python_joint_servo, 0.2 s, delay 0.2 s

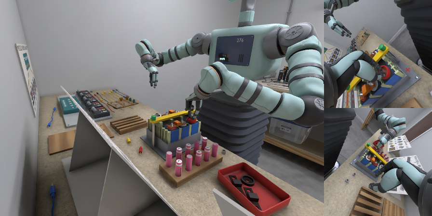R joints 33 62 -24 115 121 -90 -8, 391 -213 206, 0 0 -100, 17 99 0, 15, tips 13 20 104, 13 58 105, 5 36 62. L joints 36 33 -38 110 100 -96 -3, 370 51 124, 0 1 -100, 4 100 1, 1, tips 13 -30 104, 13 -50 105, 5 -37 56. Torso joints 355. Base. Camera 831 476 378, -55 -76 -34, -81 58 2
right.servo_j([0.575, 1.090, -0.410, 2.013, 2.113, -1.572, -0.148])
right.gripper.move(0.015)
right.move_thumb(0.013, 0.020, 0.104)
right.move_index(0.013, 0.058, 0.105)
right.move_middle(0.005, 0.036, 0.062)
left.servo_j([0.635, 0.570, -0.656, 1.928, 1.738, -1.673, -0.060])
left.gripper.move(0.001)
left.move_thumb(0.013, -0.030, 0.104)
left.move_index(0.013, -0.050, 0.105)
left.move_middle(0.005, -0.037, 0.056)
torso.move(0.355)
base.move(0.000, 0.000, 0.000)

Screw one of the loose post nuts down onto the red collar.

right.servo_j([0.575, 1.092, -0.409, 2.017, 2.115, -1.571, -0.145])
right.move_index(0.012, 0.058, 0.105)
right.move_middle(0.005, 0.036, 0.063)
left.servo_j([0.811, 0.529, -0.751, 1.684, 2.168, -1.924, -0.529])
left.move_thumb(0.013, -0.031, 0.104)
left.move_index(0.013, -0.048, 0.105)
left.move_middle(0.005, -0.037, 0.055)
base.move(0.000, 0.000, 0.001)
